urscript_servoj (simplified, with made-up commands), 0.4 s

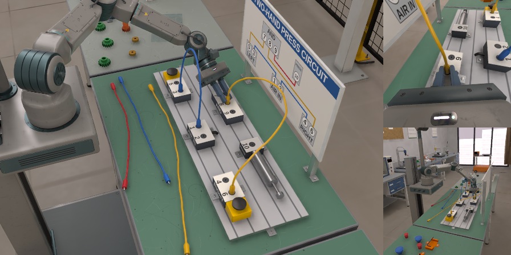R joints -58 87 -65 90 24 38 84, 638 3 866, 24 -78 -58, -95 -31 1, 14. Torso joints 589. Camera 132 -1070 1928, 23 66 -72, 94 -33 0
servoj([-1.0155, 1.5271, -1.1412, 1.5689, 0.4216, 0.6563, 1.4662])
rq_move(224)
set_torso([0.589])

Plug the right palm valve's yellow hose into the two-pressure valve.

servoj([-1.0340, 1.5028, -1.1391, 1.5665, 0.4213, 0.6914, 1.4696])
rq_move(180)
